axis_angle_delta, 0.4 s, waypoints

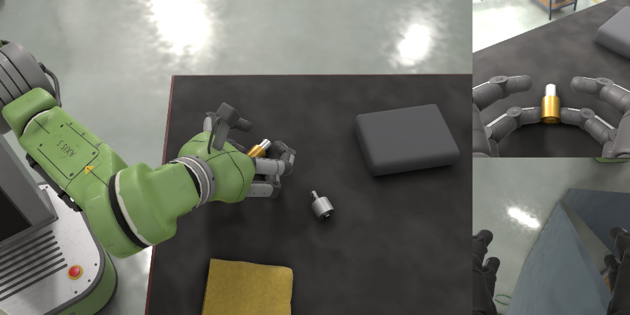R 499 -629 162, 0 0 -100, 0 100 0, 126, tips 18 -74 147, 18 74 147, -18 74 147, -18 -74 147. L 557 515 19, -29 80 -53, 94 34 0, 37, tips 18 27 131, 18 -27 131, -18 -16 128, -18 16 128. Camera 884 293 590, -48 27 -84, 52 86 -2

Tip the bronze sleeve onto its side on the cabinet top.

right position: 0.0 0.0 0.0; rotation: -0.72 -0.69 -0.01 0.1
left position: 1.6 -0.4 0.4; rotation: 0.59 0.22 -0.78 4.2; gripper: 3.7; thumb: 0.0 0.0 0.0; index: 0.0 0.0 0.0; middle: 0.0 0.5 -0.2; ring: 0.0 -0.6 -0.3
